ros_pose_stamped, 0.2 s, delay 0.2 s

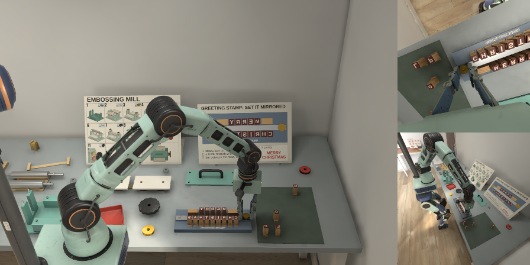R 287 -491 851, 0 0 -100, 10 100 0, 23. Base. Camera -854 -426 2015, 81 7 -58, 5 -100 -4
pose: {position: {x: 0.2872, y: -0.4908, z: 0.8515}, orientation: {x: 0.050, y: 0.999, z: 0.001, w: 0.002}}
gripper: {position: 0.0230}
base: {forward: 0.0000, left: 0.0000, turn_left: 0.000}

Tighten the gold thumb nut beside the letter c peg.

pose: {position: {x: 0.2871, y: -0.4907, z: 0.8505}, orientation: {x: 0.502, y: 0.865, z: 0.000, w: 0.003}}
gripper: {position: 0.0125}
base: {forward: 0.0000, left: 0.0001, turn_left: 0.000}
